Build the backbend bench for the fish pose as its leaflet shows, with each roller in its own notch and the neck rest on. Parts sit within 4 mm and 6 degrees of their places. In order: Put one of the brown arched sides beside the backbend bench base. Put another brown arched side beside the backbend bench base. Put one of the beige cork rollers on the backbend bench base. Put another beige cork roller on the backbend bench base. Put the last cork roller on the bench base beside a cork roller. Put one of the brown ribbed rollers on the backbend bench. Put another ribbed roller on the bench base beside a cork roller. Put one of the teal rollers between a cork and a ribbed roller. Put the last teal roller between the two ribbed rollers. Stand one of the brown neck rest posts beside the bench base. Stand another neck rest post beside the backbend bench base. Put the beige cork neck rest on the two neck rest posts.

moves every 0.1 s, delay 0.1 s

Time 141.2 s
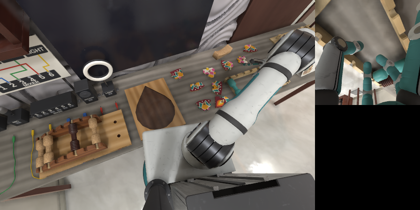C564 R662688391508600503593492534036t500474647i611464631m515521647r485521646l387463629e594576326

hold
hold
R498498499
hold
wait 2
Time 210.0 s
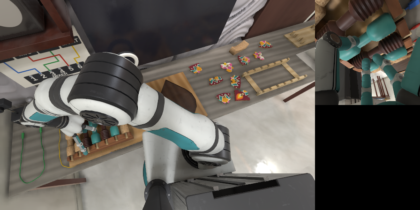C564 R415671301531595511589467533033t500463647i612463629m511515647r488513648l387463629e478552281

R502496498t500511500i501500500m504506500r497508499
R506487493
R512478490
R524470494
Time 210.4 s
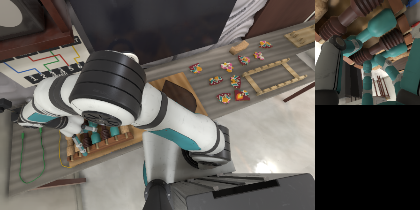C564 R417667299531595511589467533034t500473647i614463628m514519647r486519647l387463629e480550280

R534468501m501501500r499501500
R541474513499500501500
R545483524499500501500
R546491530499500501500
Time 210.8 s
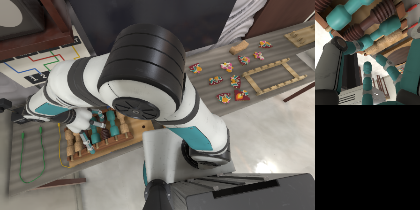C564 R432656302529595510589469533036t500474647i613463629m515521647r485521647l387463629e494539279

R544496533499500502500
R543498535500500502500
R542500536500500502500
R542501536500500502500
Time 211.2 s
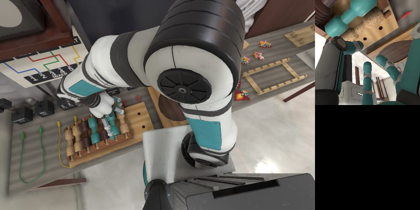C564 R451654316526596509590472533036t500474647i613463629m515521647r485521647l387463629e509532281

R542501536500500502500
R542501536499500502500
R542501536499500502500
R542501536500500502500
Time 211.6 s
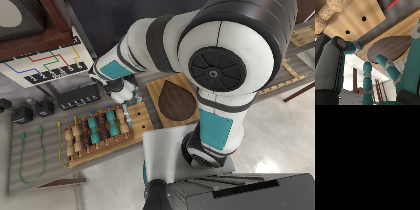C564 R471655334522597507591477534036t500474647i613463629m515521647r485521647l387463629e521529284

R542501536500500502500
R542501536500499502500
R542501536500499502500
R541502537500500501500
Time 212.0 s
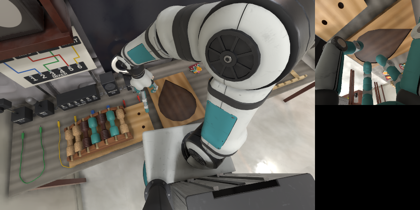C564 R487656348518598506592481534036t500474647i613463629m515521647r485521647l387463629e526529285

R540505538500500501500
R538509539500500502500
R535513540500500502500
R531519540
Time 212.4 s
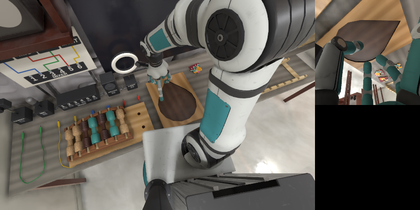C564 R504659365515599505593484534036t500474647i613463629m515521647r485521647l387463629e528530291

R525525539501500501500
R516530536
R508531531
R501527522
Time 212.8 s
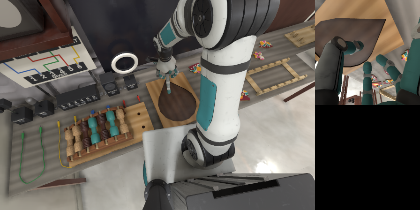C564 R513671381514599504593486534036t500474647i613463629m515521647r485521647l387463629e527535307

R498520513
R499510505
R500502501
R500499500500500500500
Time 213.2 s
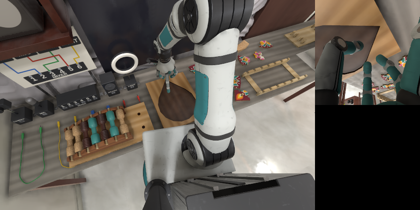C564 R513678386514599505593485534036t500474647i613463629m515521647r485521647l387463629e525541317

hold
R501499499
hold
B501497500
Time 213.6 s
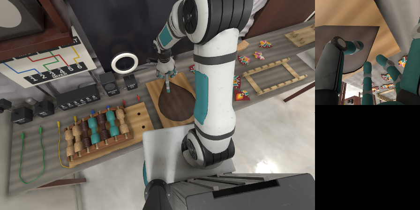C564 R513678386514599505593485534036t500474647i613463629m515521647r485521647l387463629e524541317

B501493500
B502489500
B503485500
B504480500
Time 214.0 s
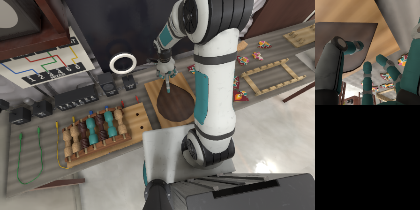C564 R513678386514599505593485534036t500474647i613463629m515521647r485521647l387463629e525541317

B505476500
B506472500
B506469500
B507465500
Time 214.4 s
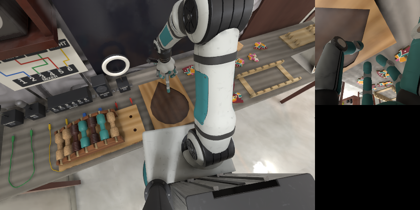C564 R513678386514599505593485534036t500474647i613463629m515521647r485521647l387463629e523541316

B508461500
B509457500
B509454500
B510451500
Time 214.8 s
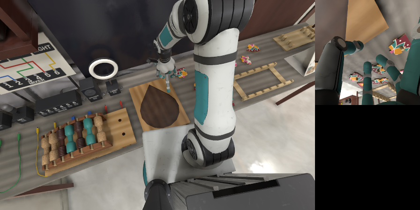C564 R513678386514599505593485534036t500474647i613463629m515521647r485521647l387463629e522541316

B511448500
B511445500
B511442500
B512439500
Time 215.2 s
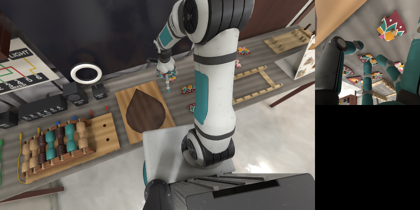C564 R513678386514599505593485534036t500474647i613463629m515521647r485521647l387463629e522541316

B513437500
B513436500
B514434500
B514432500
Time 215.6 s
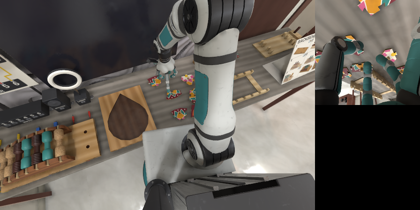C564 R513678386514599505593485534036t500474647i613463629m515521647r485521647l387463629e521541316

B514430500
B514429500
B514428500
B515428500
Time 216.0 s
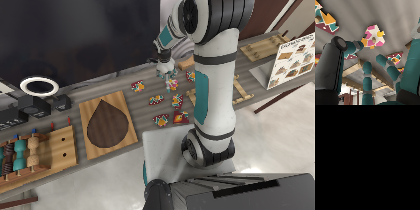C564 R513678386514599505593485534036t500474647i613463629m515521647r485521647l387463629e521541315

B515427500
B515427500
B514427500
B514427500
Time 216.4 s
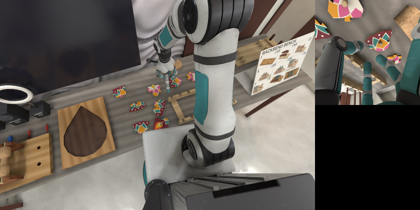C564 R513678386514599505593485534036t500474647i613463629m515521647r485521647l387463629e520541315

B515428500
B515429500
B514430500
B514431500
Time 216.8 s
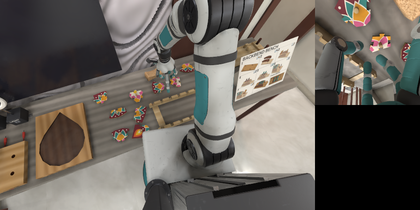C564 R513678386514599505593485534036t500474647i613463629m515521647r485521647l387463629e521541315

B514432500
B513434500
B512437500
B512439500
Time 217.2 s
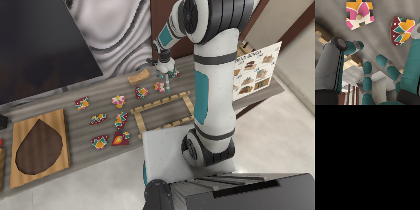C564 R512678386514599505593485534036t500474647i613463629m515521647r485521647l387463629e521541315

B512441500
B512443500
B511446500
B510449500
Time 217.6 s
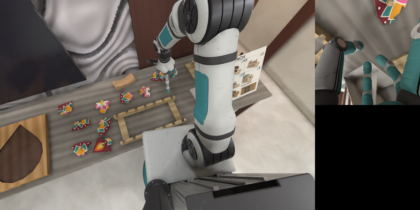C564 R513678386514599505593485534036t500474647i613463629m515521647r485521647l387463629e521541316

B509453500
B509456500
B508460499
B508463500
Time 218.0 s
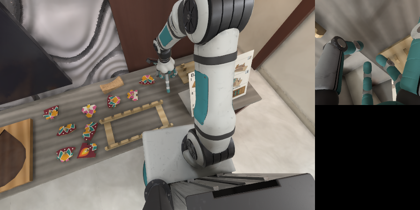C564 R513678386514599505593485534036t500474647i613463629m515521647r485521647l387463629e522541316

B507467500
B506470500
B505474500
B504479500
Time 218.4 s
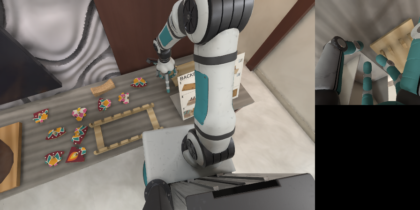C564 R513678386514599505593485534036t500474647i613463629m515521647r485521647l387463629e523541316

B503483500
B503487500
B502491500
B501495500
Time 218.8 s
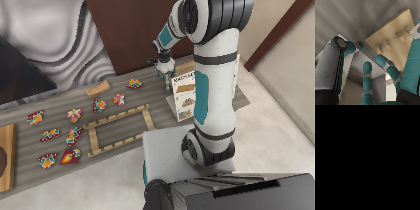C564 R512678386514599505593485534036t500474647i613463629m515521647r485521647l387463629e524541317

hold
hold
hold
hold
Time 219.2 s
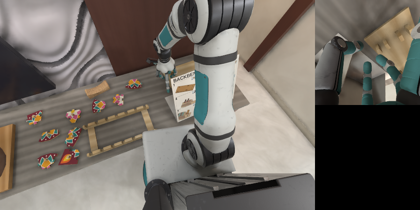C564 R513678386514599505593485534036t500474647i613463629m515521647r485521647l387463629e524541317

hold
R509499503
R519499507
R531499513500500501500
R540499517
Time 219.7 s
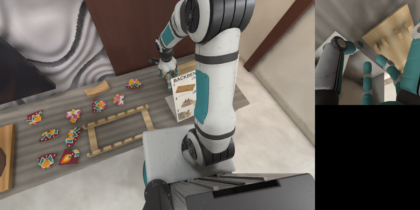C564 R516678388514599505593485534036t500474647i613463629m515521647r485521647l387463629e526541318

R547499520499500502500
R549498522499500502500
R551498523500500502500
R551499522500500502500
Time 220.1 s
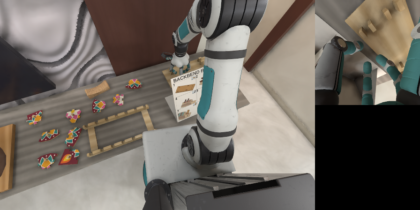C564 R538678398511599503593489535036t500474647i613463629m515521647r485521647l387463629e537544324

R551499522499500502500
R550498522499500502500
R550498522500500502500
R550498522500500502500
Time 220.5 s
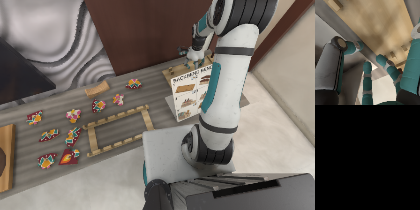C564 R560678408507600502594493535036t500474647i613463629m515521647r485521647l387463629e547550330

R550499522499500502500
R550499522499500502500
R550500522500500502500
R550501522500500502500
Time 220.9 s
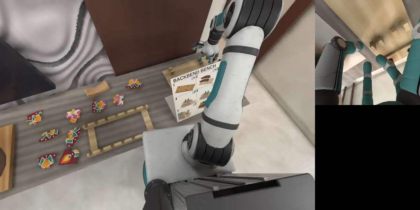C564 R579678416503600500594497535036t500474647i613463629m515521647r485521647l387463629e556557335

R547503521500500502500
R544504519500500501500
R537506516500500501500
R529508512
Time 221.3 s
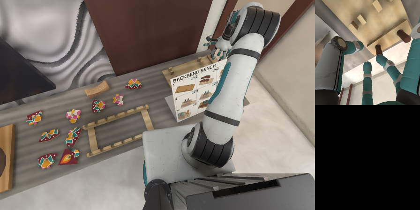C564 R600679426500600500594500535036t500474647i613463629m515521647r485521647l387463629e566570341

R519511508
R511512505
R504508502
hold
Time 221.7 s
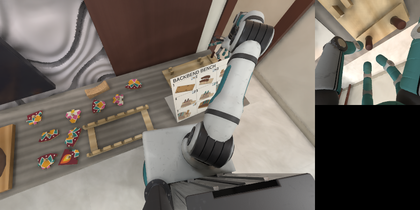C564 R610685430499600499594501535036t500474647i613463629m515521647r485521647l387463629e572582345

R500498499
hold
hold
hold
R498498499
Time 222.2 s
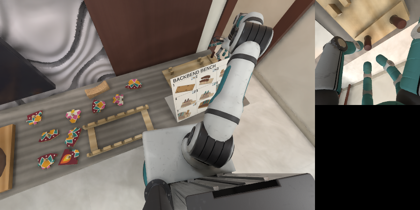C564 R610685430499600500594501535036t500474647i613463629m515521647r485521647l387463629e572582345

R498498498
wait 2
R499499499
hold
R499504499t500504500m498497500r502497500
